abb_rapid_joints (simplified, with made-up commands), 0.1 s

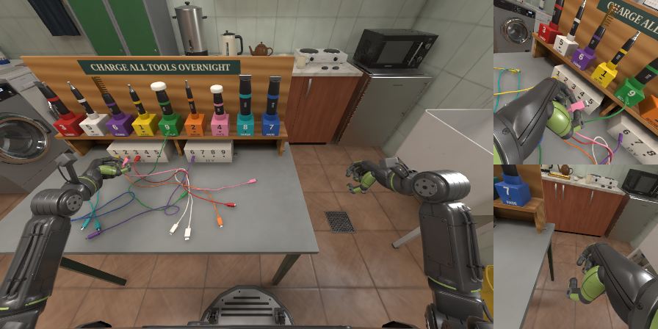R joints 5 36 20 121 50 -84 32, 447 -338 114, 17 42 -89, 96 -28 5, 17, tips 17 25 107, 17 69 107, 6 44 74, -10 40 66, -21 39 60. L joints -6 40 21 112 40 -46 76, 514 424 135, 71 -52 -47, -59 -80 0, 6, tips 18 -32 107, 18 -60 109, 6 -46 63, -10 -44 56, -22 -42 50. Torso joints 386. Base. Head 0 46. Camera 101 0 556, 70 0 -72, 0 -100 0
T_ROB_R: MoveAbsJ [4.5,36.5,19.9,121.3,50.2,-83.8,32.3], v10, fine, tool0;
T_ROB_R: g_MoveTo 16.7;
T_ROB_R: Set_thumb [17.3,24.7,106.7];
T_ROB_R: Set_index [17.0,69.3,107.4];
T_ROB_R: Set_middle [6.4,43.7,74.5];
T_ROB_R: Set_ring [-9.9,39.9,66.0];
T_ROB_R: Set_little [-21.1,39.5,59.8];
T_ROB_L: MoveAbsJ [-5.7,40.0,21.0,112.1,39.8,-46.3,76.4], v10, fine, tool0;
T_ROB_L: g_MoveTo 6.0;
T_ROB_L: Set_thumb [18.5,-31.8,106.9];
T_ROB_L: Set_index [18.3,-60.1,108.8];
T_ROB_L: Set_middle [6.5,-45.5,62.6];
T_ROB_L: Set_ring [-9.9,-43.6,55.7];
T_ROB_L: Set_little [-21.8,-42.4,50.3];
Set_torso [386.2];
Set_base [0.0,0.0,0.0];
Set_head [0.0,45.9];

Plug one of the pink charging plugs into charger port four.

T_ROB_R: g_MoveTo 17.3;
T_ROB_R: Set_thumb [17.4,24.8,106.7];
T_ROB_R: Set_index [16.9,69.3,107.4];
T_ROB_R: Set_middle [6.4,43.8,73.9];
T_ROB_R: Set_ring [-9.9,39.9,65.5];
T_ROB_R: Set_little [-21.6,39.5,59.0];
T_ROB_L: MoveAbsJ [-1.8,36.2,19.1,113.5,25.3,-55.1,82.7], v200, fine, tool0;
T_ROB_L: g_MoveTo 0.0;
T_ROB_L: Set_thumb [18.5,-42.8,100.3];
T_ROB_L: Set_index [20.1,-47.5,101.2];
T_ROB_L: Set_ring [-10.1,-43.7,55.7];
T_ROB_L: Set_little [-21.3,-42.4,50.3];
Set_head [-0.1,45.8];
